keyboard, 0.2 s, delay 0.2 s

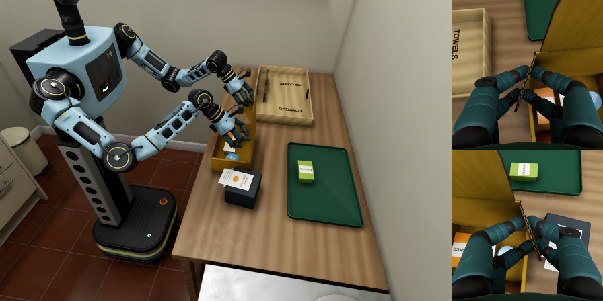R 65 641 731, 66 75 -4, -6 0 -100, 0, tips 19 -9 128, 19 5 129, -19 16 129, -19 2 126. L 106 640 972, 64 75 -18, -27 0 -96, 0, tips 18 10 128, 19 -4 129, -19 -14 130, -19 -1 127. Base. Camera 1679, 0 69 73, 100 0 0

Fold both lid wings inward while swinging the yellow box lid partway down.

R> a9 f6 w5 e5 l6 L> a10 f5 s2 k1 q5 l6 index 0 1 -1
